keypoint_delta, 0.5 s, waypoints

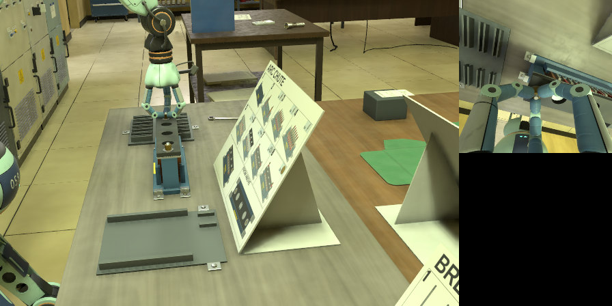R -182 425 1329, 1 100 0, -4 0 -100, 8, tips 0 -11 132, 11 6 132, -10 6 132. Base. Camera 530, -1 37 93, 100 3 0

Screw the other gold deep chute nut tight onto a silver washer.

R500500500503500492497500508t500514489i480490483m520490482 B500500500
